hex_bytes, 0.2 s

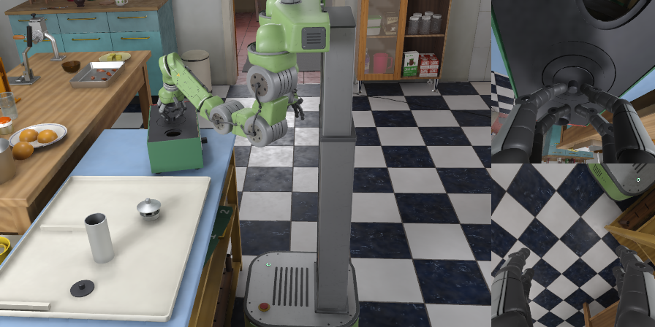R 149 1032 2223, 0 100 0, -76 0 -65, 126, tips 18 -74 147, 18 74 147, -18 74 147, -18 -74 147. L -334 815 1876, -16 91 39, -92 0 -38, 19, tips 18 18 147, 18 -18 146, -18 -11 144, -18 10 144. Base. Camera 1756, -3 49 87, 100 5 0

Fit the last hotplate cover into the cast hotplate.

800800800800800800000800800800800800800800800800800800800800800800800800800C7B8008008008008008008007DE801800822805800800800
